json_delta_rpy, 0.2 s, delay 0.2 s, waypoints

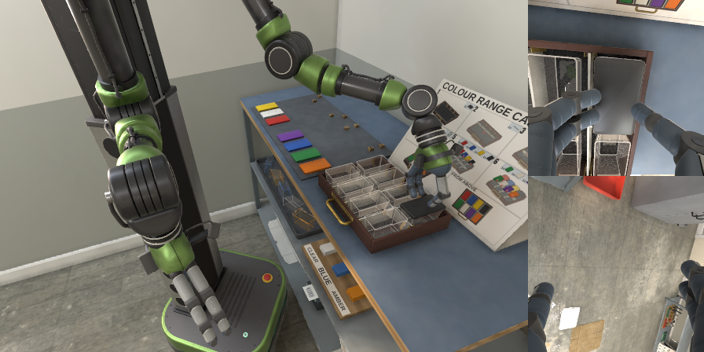R 294 -427 174, 46 -31 -83, 69 -47 56, 126, tips 0 -75 146, 12 74 147, -12 74 147. L 660 45 97, 6 -4 -100, 60 -80 7, 31, tips 0 24 145, 12 -24 146, -12 -24 146. Base. Camera 513 -628 643, -31 73 -60, 94 33 -9

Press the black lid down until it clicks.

{"right": {"position": {"x": 0.3, "y": 0.4, "z": 0.1}, "index": {"index_x": 0.0, "index_y": -0.1, "index_z": 0.0}, "middle": {"middle_x": 0.0, "middle_y": -0.1, "middle_z": 0.0}}, "left": {"position": {"x": 1.7, "y": -4.7, "z": -15.0}, "rotation": {"roll": 2.3, "pitch": 3.3, "yaw": 0.1}, "grip": 0.17, "thumb": {"thumb_x": 0.0, "thumb_y": -4.4, "thumb_z": 0.1}, "index": {"index_x": 0.0, "index_y": 4.9, "index_z": 0.1}, "middle": {"middle_x": 0.0, "middle_y": 5.6, "middle_z": 0.3}}, "base": {"forward": 0.2, "left": -0.1, "turn_left": 0.0}}
